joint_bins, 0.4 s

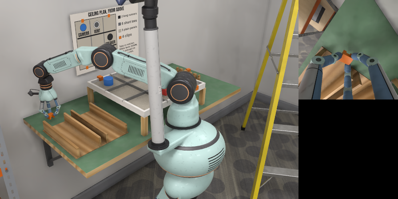R joints -31 63 45 -4 67 110, 582 354 53, 1 -1 -100, 22 -98 1, 27, tips 0 -27 147, 17 8 148, -18 8 148. Torso joints 303. Base. Camera -815 957 891, 64 -61 -47, -69 -73 0

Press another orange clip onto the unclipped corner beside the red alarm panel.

127 118 123 128 143 128 22 128 128 128 128 128 128 128 128 128 128 128 128 128
